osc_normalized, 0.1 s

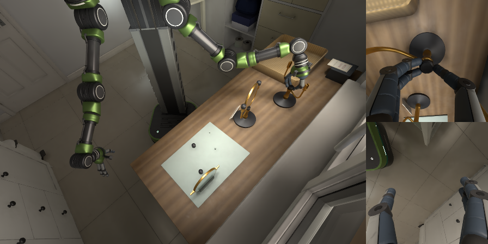R 646 -212 -10, 0 0 -100, 100 0 0, 126, tips 0 -75 146, 12 74 147, -12 74 147. L 167 845 127, -1 0 -100, 82 57 -1, 21, tips 0 20 144, 12 -18 145, -12 -17 145. Base. Camera 948 405 946, -53 -17 -83, -11 98 -13

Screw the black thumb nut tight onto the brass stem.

[0.000, 0.000, 0.000, 0.000, 0.000, 0.000, -1.00, 0.000, 0.000, 0.000, 0.000, 0.000, 0.000, 0.000, 0.000, 0.000, -0.003, 0.003, -0.001, -0.008, -0.001, -0.317, 0.90, 0.000, 0.000, 0.000, 0.000, 0.000, 0.000, 0.000, 0.000, 0.000, 0.000, 0.000, 0.000]
